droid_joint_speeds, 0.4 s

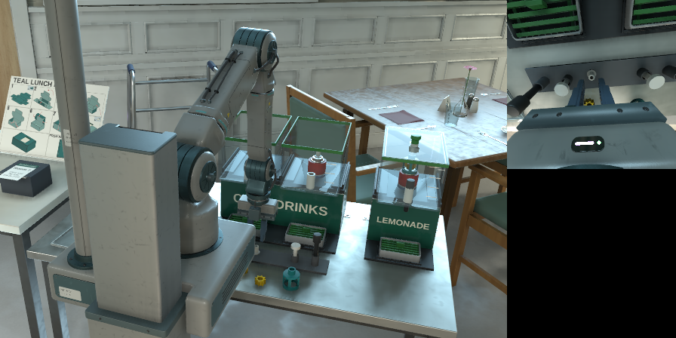R joints 7 54 1 121 -3 5 -6, 458 -48 769, 1 0 -100, 4 -100 0, 26. Torso joints 598. Base. Camera -857 -427 1620, 87 26 -42, 30 -95 3

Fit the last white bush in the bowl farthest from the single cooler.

[0.00, 0.21, -0.01, -0.10, 0.00, -0.10, 0.00, 0.77, 0.001, 0.000, 0.000, 0.000]
